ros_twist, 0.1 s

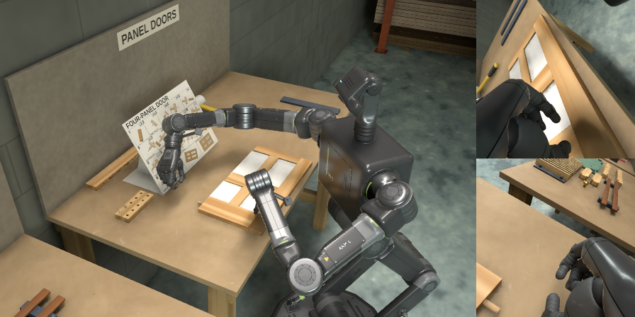R 549 -267 87, -16 23 -96, 63 77 8, 10, tips 17 29 106, 17 65 108, 6 43 74, -10 41 66, -21 39 59. L 312 -95 67, 19 -19 -96, 71 71 0, 14, tips 15 -26 124, 15 -68 125, 6 -43 74, -10 -40 66, -22 -39 60. Base. Camera 774 1025 1100, -27 -78 -57, -95 32 1

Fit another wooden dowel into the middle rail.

right_twist: {linear: {x: 0.104, y: -0.011, z: 0.007}, angular: {x: -0.26, y: -0.58, z: 0.22}}
right_gripper: {position: 0.011}
right_thumb: {thumb_x: 0.000, thumb_y: 0.000, thumb_z: 0.000}
right_index: {index_x: 0.000, index_y: 0.000, index_z: 0.000}
right_middle: {middle_x: 0.000, middle_y: 0.000, middle_z: 0.000}
right_ring: {ring_x: 0.000, ring_y: 0.000, ring_z: 0.000}
right_little: {little_x: 0.000, little_y: 0.000, little_z: 0.000}
left_twist: {linear: {x: 0.000, y: 0.000, z: 0.000}, angular: {x: 0.00, y: 0.00, z: 0.00}}
left_gripper: {position: 0.014}
left_thumb: {thumb_x: 0.000, thumb_y: 0.000, thumb_z: 0.000}
left_index: {index_x: 0.000, index_y: 0.000, index_z: 0.000}
left_middle: {middle_x: 0.000, middle_y: 0.000, middle_z: 0.000}
left_ring: {ring_x: 0.000, ring_y: 0.000, ring_z: 0.000}
left_little: {little_x: 0.000, little_y: 0.000, little_z: 0.000}
cmd_vel: {linear: {x: 0.000, y: 0.000}, angular: {z: 0.00}}
